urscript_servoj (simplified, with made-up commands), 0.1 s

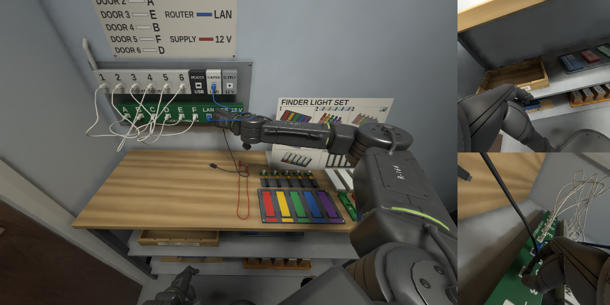R joints 90 60 -93 110 10 -37 0, 655 -243 1035, 89 -41 -21, 42 91 0, 10, tips 14 24 104, 13 54 105, 5 38 53, -9 36 47, -18 35 43. L joints -29 3 -26 126 0 -68 23, 265 16 661, -23 -32 -92, -97 13 20, 81, tips 13 10 103, 18 -89 104, 3 -90 105, -11 -90 102, -24 -88 86. Torso joints 646. Base. Head -24 40. Camera 130 -36 1326, 70 -31 -64, -41 -91 0
right: servoj([1.5642, 1.0456, -1.6285, 1.9149, 0.1718, -0.6538, 0.0044])
right: rq_move(225)
right: set_thumb([0.014, 0.024, 0.104])
right: set_index([0.013, 0.054, 0.105])
right: set_middle([0.005, 0.038, 0.053])
right: set_ring([-0.009, 0.036, 0.047])
right: set_little([-0.018, 0.035, 0.043])
left: servoj([-0.5064, 0.0592, -0.4500, 2.2030, -0.0019, -1.1949, 0.3965])
left: rq_move(0)
left: set_thumb([0.013, 0.010, 0.103])
left: set_index([0.018, -0.089, 0.104])
left: set_middle([0.003, -0.090, 0.105])
left: set_ring([-0.011, -0.090, 0.102])
left: set_little([-0.024, -0.088, 0.086])
set_torso([0.646])
set_base([0.000, 0.000, 0.0000])
set_head([-0.4203, 0.6985])

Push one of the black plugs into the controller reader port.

right: servoj([1.6457, 1.1200, -1.6577, 2.0431, 0.2364, -0.7095, -0.0190])
right: rq_move(200)
right: set_thumb([0.014, 0.018, 0.104])
right: set_index([0.013, 0.060, 0.105])
right: set_middle([0.005, 0.036, 0.058])
right: set_ring([-0.009, 0.035, 0.052])
right: set_little([-0.018, 0.033, 0.047])
left: servoj([-0.5074, 0.0588, -0.4511, 2.2084, -0.0036, -1.1991, 0.3968])
set_torso([0.645])
set_head([-0.4190, 0.6989])
